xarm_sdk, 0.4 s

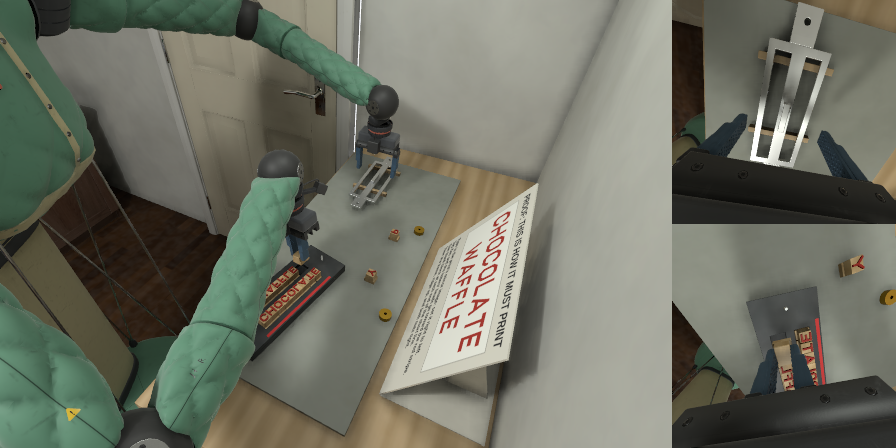R 591 40 86, 13 -8 -99, 81 -56 15, 19. L 777 408 72, 0 0 -100, 91 -42 0, 98. Base. Camera 697 -543 709, -3 74 -67, 100 5 1
right.set_servo_cartesian([590.7, 39.5, 86.0, 171.3, -0.1, 55.3])
right.set_gripper_position(146)
left.set_servo_cartesian([777.5, 408.2, 71.7, -179.9, -0.1, 65.4])
left.set_gripper_position(760)
base.move(0.0, 0.0, 0.0)

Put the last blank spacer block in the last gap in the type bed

right.set_servo_cartesian([589.1, 39.1, 81.4, 171.4, 0.3, 54.5])
right.set_gripper_position(100)
left.set_servo_cartesian([778.2, 408.7, 71.1, -179.9, 0.0, 65.4])
